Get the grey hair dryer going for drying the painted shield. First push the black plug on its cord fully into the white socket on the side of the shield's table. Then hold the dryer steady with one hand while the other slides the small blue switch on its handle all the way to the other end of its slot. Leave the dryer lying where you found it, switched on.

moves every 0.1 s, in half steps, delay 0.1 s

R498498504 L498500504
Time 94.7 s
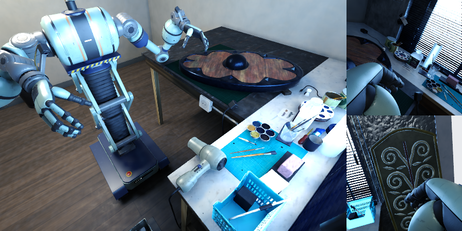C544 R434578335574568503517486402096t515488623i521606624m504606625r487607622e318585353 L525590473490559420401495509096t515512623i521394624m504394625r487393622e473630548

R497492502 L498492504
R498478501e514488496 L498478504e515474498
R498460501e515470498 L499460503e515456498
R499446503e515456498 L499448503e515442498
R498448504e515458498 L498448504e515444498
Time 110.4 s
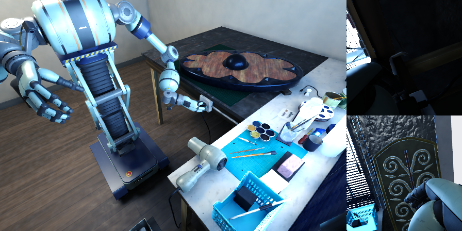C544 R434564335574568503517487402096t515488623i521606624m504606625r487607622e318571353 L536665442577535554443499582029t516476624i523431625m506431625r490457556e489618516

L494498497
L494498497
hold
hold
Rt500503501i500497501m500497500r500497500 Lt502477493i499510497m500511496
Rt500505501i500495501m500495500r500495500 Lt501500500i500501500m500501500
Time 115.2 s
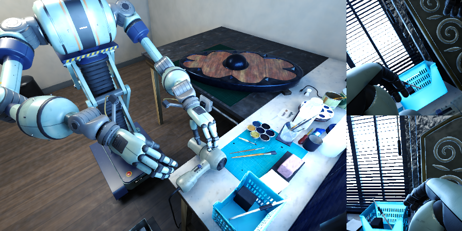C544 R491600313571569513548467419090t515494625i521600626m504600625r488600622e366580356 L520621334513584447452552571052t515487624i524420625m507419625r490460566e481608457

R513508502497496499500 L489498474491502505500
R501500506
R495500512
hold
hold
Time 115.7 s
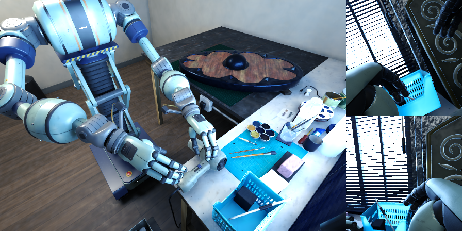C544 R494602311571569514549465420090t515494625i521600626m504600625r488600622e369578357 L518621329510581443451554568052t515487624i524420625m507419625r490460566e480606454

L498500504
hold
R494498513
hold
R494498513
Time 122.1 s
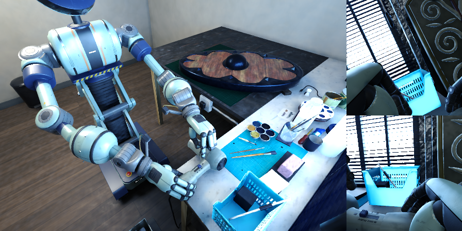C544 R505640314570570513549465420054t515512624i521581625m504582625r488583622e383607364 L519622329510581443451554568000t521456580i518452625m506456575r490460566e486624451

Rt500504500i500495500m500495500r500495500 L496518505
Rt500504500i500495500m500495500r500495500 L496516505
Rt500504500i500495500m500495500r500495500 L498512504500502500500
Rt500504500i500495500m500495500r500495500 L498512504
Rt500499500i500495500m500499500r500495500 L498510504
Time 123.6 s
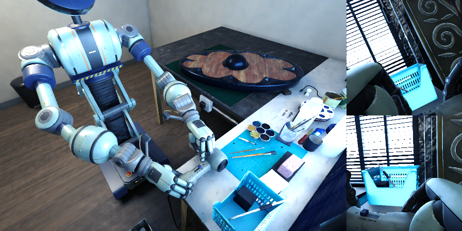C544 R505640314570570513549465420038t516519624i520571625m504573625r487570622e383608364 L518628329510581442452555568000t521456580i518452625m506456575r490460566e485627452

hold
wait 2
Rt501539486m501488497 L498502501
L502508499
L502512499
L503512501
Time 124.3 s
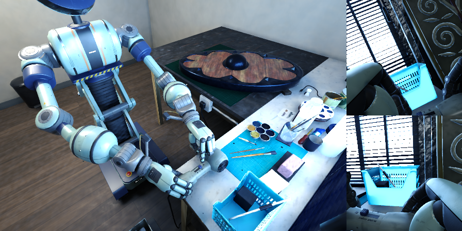C544 R505640314570570513549465420038t517519624i520571625m504572625r487570622e383608364 L519629328510581442452555568000t521456580i518452625m506456575r490460566e485627452

Rt500539485 L503512501
L500508500
L495504499
L489502497
L486500496
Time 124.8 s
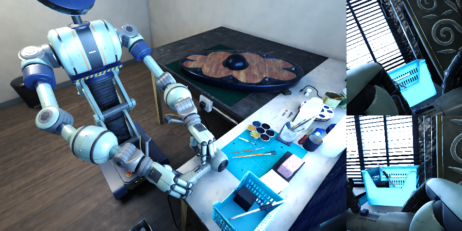C544 R505640314570570513549465420038t516519624i520572625m504573625r487570622e383608364 L520632327510581442452555568000t521456580i518452625m506456575r490460566e484627452

L486498496
L484498496
Rt499539486r501494498 L483498494i499500500
L482500492
L479500492
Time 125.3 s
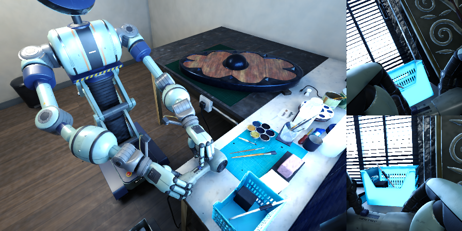C544 R504640313570570512548465420038t516519624i520572625m504573625r487570622e383608364 L517633326510581442452555568000t521456580i517452625m506456575r490460566e482627450

L482500492
L484498496
L482498492
L480500493i500501500
L489498497
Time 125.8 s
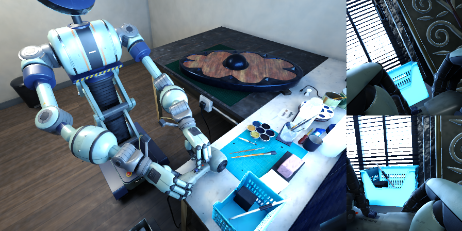C544 R505640314570570513548466420038t515519624i520572625m504573625r487571621e383608364 L514633323510581442452555568000t521456580i517452625m506456575r490460566e480627448

Li500501500
hold
Li500502499
hold
hold
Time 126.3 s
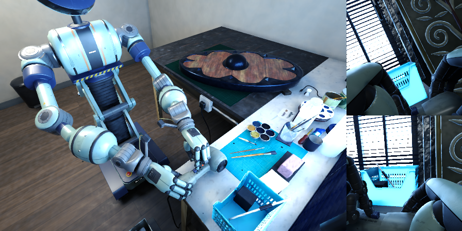C544 R504640314570570512548466420038t515519624i520571625m504573625r487571621e383608364 L514633323510581442452555568000t521456580i517453624m506456575r490460566e480627448

Rt499530491i501483495m500491497r501495499 L493492504i500499500
Rt500511498i500494499m500497499r500498500 L495486508
Rt501500500i499500500m500501500r500501500 L498472513
Rt501500500i499501500 L502460520
Rt500500499i500501500r500501500 L506452534
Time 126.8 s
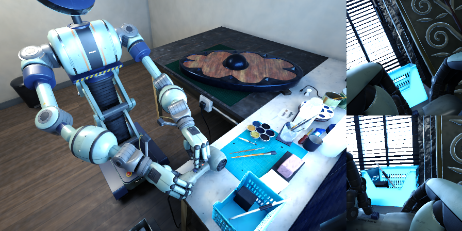C544 R505640314571570513549465420041t515517624i520573625m504574625r487572622e383608364 L514629324510581442452555568000t521456580i518454624m506456575r490460566e482627449

Rt499500500i500501500m500501500r500501500 L505450544
Rt500498500i500503500m500503500r500503500 L503450549e533486520
R489496516t500494500i500507500m500507500r500507500 L502452550e535486524
R483490515t500493500i501509500m500509500r500510500 L503452552
R476482514t500492500i501510500m500510500r500511500 L499454549
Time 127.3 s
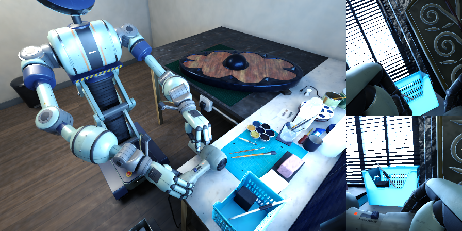C544 R505640314571570513549465420051t515513624i520578625m504579626r487577622e382608364 L515617335510581442452555568000t521456580i518455624m506456575r490460566e489627457

R460470512t500492500i501511500m500510500r500511500 L500458544
R450460509t500491500i500511500m500510500r500511500 L499464538
R439450506500500500500t500492500i500508500m500508500r500509500 L498472529
R436446505m500504500 L499480522
R440450505500500500500 L500488512
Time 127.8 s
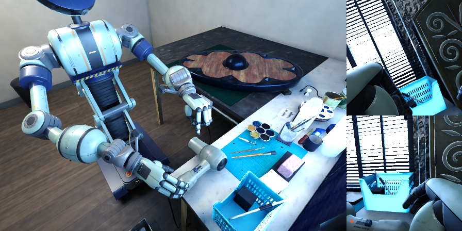C544 R494631314571570512548465420078t515501624i521594626m504594626r487594622e367608357 L516608345510581442452555568000t521456580i518455624m506456575r490460566e493626462

R451456503 L499494505
R463466503
R473474502
R484488505
hold
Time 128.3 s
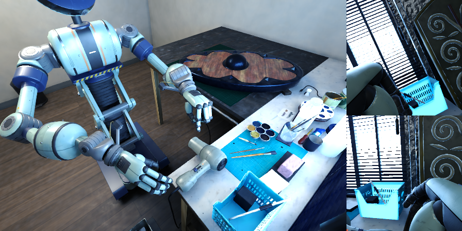C544 R484621313571570512548465420080t515499624i521594626m504594626r487595622e358605353 L516608346510581442452555569000t521456580i518455624m506456575r490460566e494626462

hold
hold
hold
L498498504
hold
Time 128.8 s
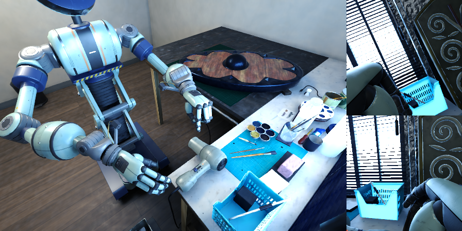C544 R484622313571570512548465420080t515499624i521594626m504594626r487595622e358606353 L516608346510581442452555569000t521456580i518455624m506456575r490460566e494626462

hold
hold
hold
R497498506
hold
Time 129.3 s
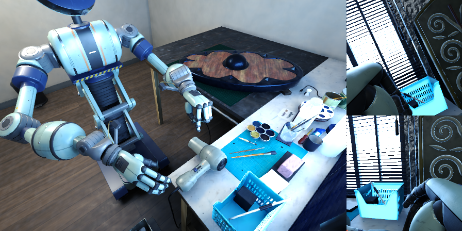C544 R484622313571570512548465420080t515499624i521594626m504594626r487595622e358606353 L516608346510581442452555569000t521456580i518455624m506456575r490460566e494626462

hold
hold
hold
hold
hold
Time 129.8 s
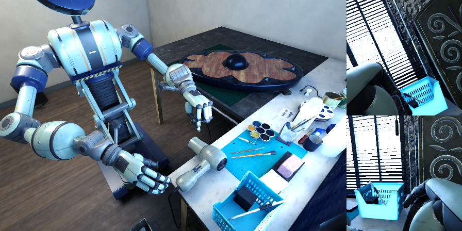C544 R484621313571570512548465420080t515499624i521594626m504594626r487595622e358606353 L516608346510581442452555569000t521456580i518455624m506456575r490460566e494626462

hold
hold
hold
hold
hold
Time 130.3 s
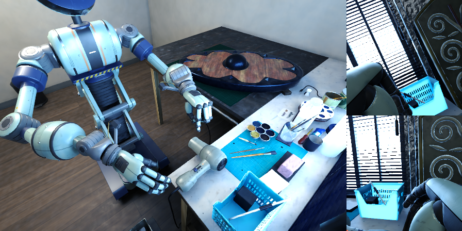C544 R484621313571570512548465420080t515499624i521594626m504594626r487595622e358606353 L516608346510581442452555569000t521456580i518455624m506456575r490460566e494626462

done
